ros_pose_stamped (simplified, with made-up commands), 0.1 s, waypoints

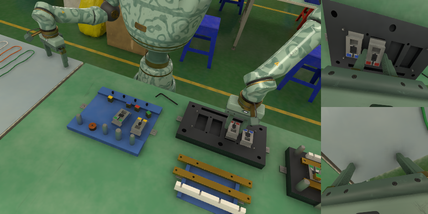R 359 -310 14, 0 0 -100, 0 -100 0, 110. L 216 503 60, 0 0 -100, 28 -96 0, 38. Base. Camera 794 529 644, -59 -35 -73, -60 80 11
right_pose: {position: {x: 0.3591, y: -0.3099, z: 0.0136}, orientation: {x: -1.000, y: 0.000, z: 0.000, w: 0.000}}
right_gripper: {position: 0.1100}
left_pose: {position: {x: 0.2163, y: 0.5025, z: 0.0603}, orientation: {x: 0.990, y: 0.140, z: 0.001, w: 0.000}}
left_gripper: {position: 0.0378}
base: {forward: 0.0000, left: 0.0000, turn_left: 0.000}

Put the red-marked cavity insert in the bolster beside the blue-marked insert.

right_pose: {position: {x: 0.3586, y: -0.3104, z: 0.0132}, orientation: {x: -1.000, y: 0.000, z: 0.000, w: 0.000}}
left_pose: {position: {x: 0.2163, y: 0.5025, z: 0.0583}, orientation: {x: 0.990, y: 0.140, z: -0.001, w: -0.003}}
left_gripper: {position: 0.0002}
base: {forward: 0.0001, left: 0.0000, turn_left: 0.000}
